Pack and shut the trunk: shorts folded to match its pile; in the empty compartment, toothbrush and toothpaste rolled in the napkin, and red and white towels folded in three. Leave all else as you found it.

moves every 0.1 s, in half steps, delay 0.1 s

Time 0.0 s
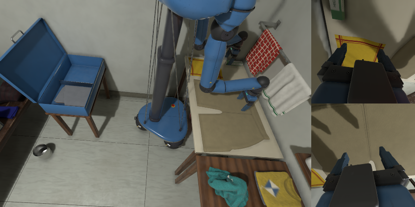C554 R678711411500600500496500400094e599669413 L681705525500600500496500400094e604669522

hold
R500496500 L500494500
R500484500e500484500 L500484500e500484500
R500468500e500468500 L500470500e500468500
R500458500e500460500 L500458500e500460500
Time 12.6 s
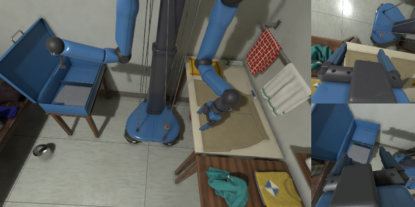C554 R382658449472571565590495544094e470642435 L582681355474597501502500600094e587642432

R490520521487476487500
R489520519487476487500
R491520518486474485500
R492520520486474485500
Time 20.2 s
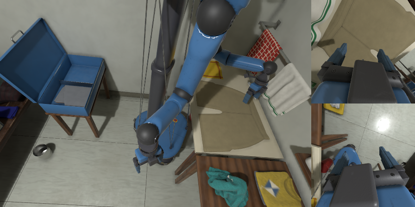C554 R515678295510598482414500449094e550642370 L675684399510598482414500450094e609641462

R537504520500466500500 L502504468501474502500
R539504521500466500500 L504504467501474502500
R538504519501464502500 L502502468501474502500
R538506519501464502500 L501502466501474502500
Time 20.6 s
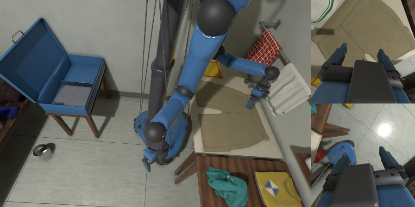C554 R523678299514598486431499428094e553642375 L675685392512598485426499433094e613639457

R538506519500466500500 L501504466501472502500
R538504522502466499500 L501502466501472502500
R538504522502466499500 L502502468501474502500
R539504521500466500500 L502502468501474502500
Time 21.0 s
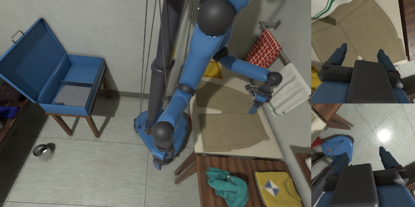C554 R532680304517598491453500412094e555642379 L675686384514598489442499419094e616638451

R537504520500466500500 L501504466501474502500
R537504520501466502500 L502504468501472502500
R539506521501466502500 L501502466501472502500
R537506520500466500500 L501502466501474502500
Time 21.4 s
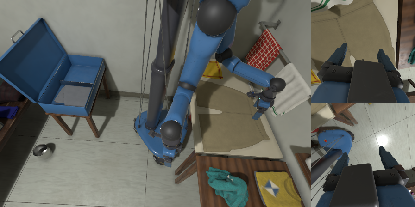C554 R540681308517598495475499403094e556641383 L676686378514599493458499409094e618636446

R529504517500472500500 L502502468501474502500
R515500508500486500500 L501502470500474500500
L500500482500484500500
R500500500 L499500494
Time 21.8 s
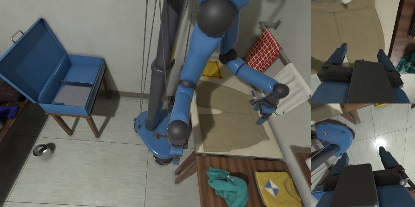C554 R545681310517598498491499400094e556641386 L676687371514599497477500403094e622632438

hold
hold
hold
hold
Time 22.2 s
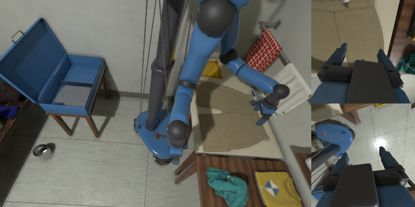C554 R545681310518598498491499400094e556641386 L676687371514599496477500403094e622632438

R511496468501494506460 L510496493498494496460
R522494436501488511460 L520492486499488494460
R525494425502486513460 L523490479501488493460
R529494432502486513500 L523490479500488491500
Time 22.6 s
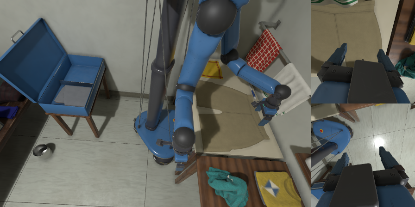C554 R548681299511599500498500400094e553642376 L679686368518598497484500401094e623630435

R547494461500492509500 L521490488499490494500
R567496496500500504460 L515492495498492496500
R575494512499504503471 L513492498497494495460
R578494513498504501500 L513492498499496494464
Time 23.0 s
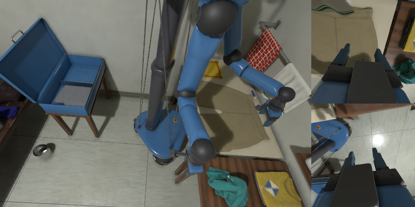C554 R562680295505600501500501400048e553642372 L683684366523597498491500400062e624629433

R577496511498504501500 L512494496500494496500
R578498508500504500500 L510494493500494496500
R579498505500504500500 L512494492500494496500
R577498511 L513494491500496496500
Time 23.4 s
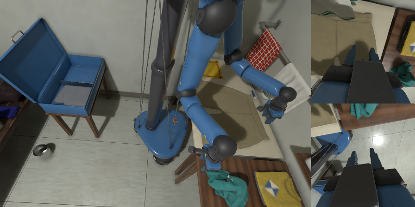C554 R579679297504600500497500400040e554642370 L686683365526596499495500400040e625627431

R573498531501502502500 L517492494500498496500
R570496550 L518492496499498494500
R567496558500500500500 L520492495499500494500
R565496559501500502500 L519490493499500494500
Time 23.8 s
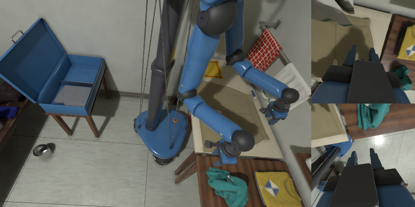C554 R596678306502600500497500400040e554642372 L690681363530595499496500400040e627626429

R567496558501500502500 L519490493499500494500
R565498559501500502500 L519492493499500494500
R543498568 L524490490501500493500
R519498578 L530488492500500491500
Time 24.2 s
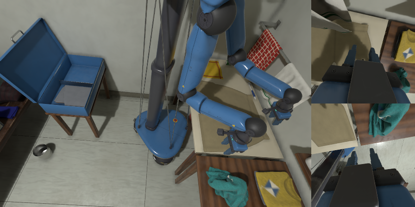C554 R608678318499600500497500400040e554642372 L694680361534594499496500400040e628625428

R507498586 L529486495500500491500
R504496581 L525486496500500491500
R503496550 L514490497
hold
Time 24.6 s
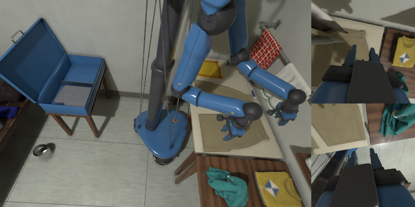C554 R610677335500600499497499400040e547642378 L700677360540592499496500400040e630622426

L501500497
R499502498
hold
R499506503e498506501 L498506501e499508503
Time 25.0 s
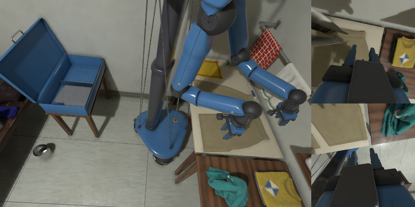C554 R610678335500600500497500400040e546642378 L700677360540592499496500400040e630622426

R499516503e498518501 L499516503e499520503
R498528501e500530500 L499528503e499532503
R500538500e500538500 L500538500e498538501
R500548500e498540501 L501548497e500542500
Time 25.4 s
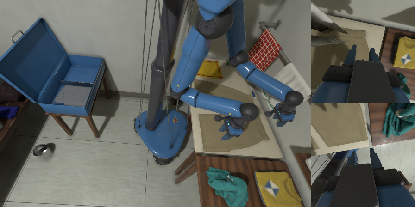C554 R610683336500600500497500400040e546645378 L700682360540592499496500400040e630626426

R500552500e496542502 L501554497e500542500
R500546500e498542501 L500546500e498542501
R500540500e500540500 L499538503e499542503
R500538500e500540500 L498538501e498540501
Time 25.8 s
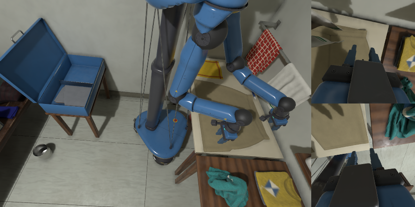C554 R610694336500600500497500400040e546655379 L700693360540591499496500400040e630635426

R500538500e500540500 L500540500e500540500
R500540500e500540500 L500540500e500540500
R500540500e498540501 L500540500e498542501
R500540500e500540500 L500540500e498542501
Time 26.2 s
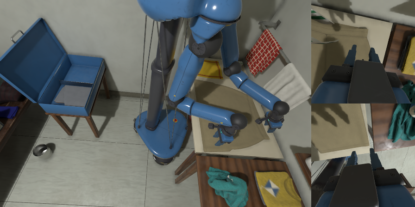C554 R610704336500600500497500400040e546666379 L700703360540592499496500400040e630647426

R500536500e500540500 L500538500e498542501
R500538500e500540500 L500538500e498542501
R500540500e498540501 L500540500e498542501
R500542500e498540501 L500540500e498542501
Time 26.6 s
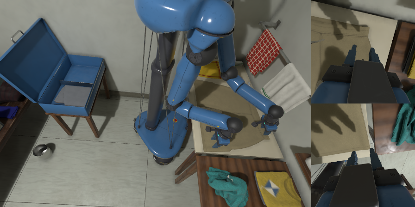C554 R610713335500600500497500400040e546675379 L700712360540591499496500400040e630656426

R498540501e500540500 L500538500e498542501
R498532501e502540499 L500532500e498542501
R500520500e504534498 L500522500e498534501
hold
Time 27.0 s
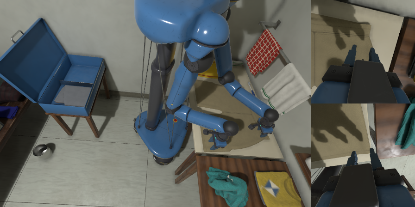C554 R610720335500600500497500400040e546684378 L700719360540592499496500400040e630665426

hold
hold
hold
hold
R498514501 L529512504
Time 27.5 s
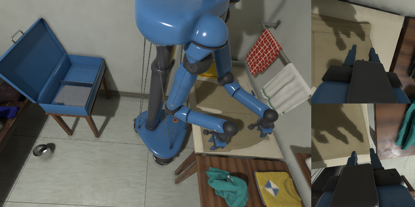C554 R610720336500600500497500400040e546684378 L700719360540591499496500400040e630665426

R496526504 L558522509
R496530504 L570524510499500498500
R497526504 L563524509
R497524504 L541520506
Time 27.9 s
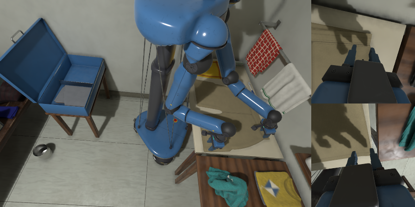C554 R609725336500600500497500400040e544684380 L712724361541591499496500400040e639658423

R496520502 L519518502
R498518501 L506518499
R498518501 L506516499
R500518500 L509518500
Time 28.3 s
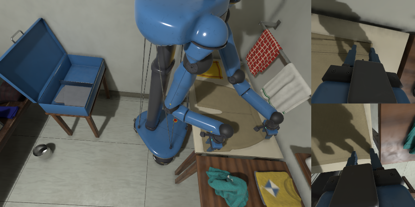C554 R609729337500600500497500400040e543684380 L716728362541591499496500400040e642655421

R500516500 L509518500
R500510500
L501506502
hold
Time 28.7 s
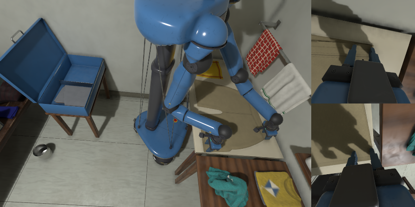C554 R609732337500600500497500400040e543684381 L718730362541591498496500400040e644651419

hold
R500506504498500501497 L500506504501500502497
R499506507 L500506509
R499506507500500500497 L501506511500500500500
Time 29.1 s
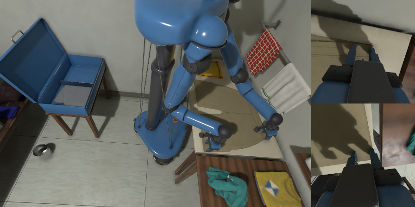C554 R609732337500600499497500400040e542684381 L718730362541591498496500400040e644652420

R499506507 L501506511
R500506509 L501506511500500500497
R500506509501500502497 L501506511500500500497
R499506507 L500506509
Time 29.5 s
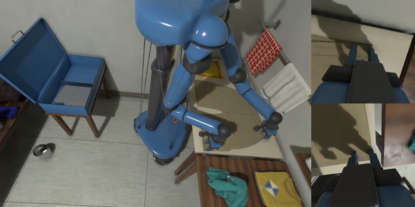C554 R609732338501600500497500400036e542683381 L718730363541591498496499400036e643654422

R499506507501500502497 L500506509501500502497
R498504510 L501506511
R498504510500500500497 L500504509502500499497
L499504507
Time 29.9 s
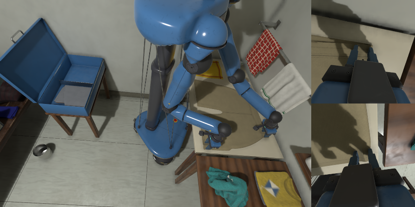C554 R609732340500600500497500400030e541683381 L718730365541591498496499400031e642656423

R499504503500500500497 L500504504500500500497
hold
R500506500501500502497 L501506502501500502497
hold
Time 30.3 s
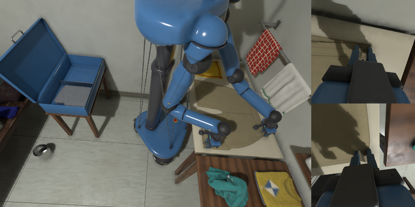C554 R609732341501600500497500400022e541683381 L718730366541591498496499400023e642656424

R497504499498500501497 L500504500500500500497
hold
R500506500501502502497 L499504503502500499497
hold
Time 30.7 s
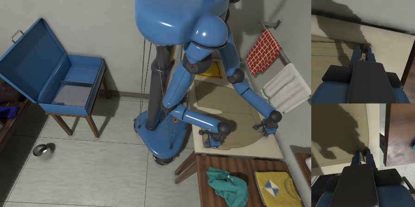C554 R609732341500600500497500400017e541683381 L718730366541591498496499400018e642657424

R497504499500500500497 L500506500500500500497
hold
R500506500500500500497 L500504500501500502497
hold
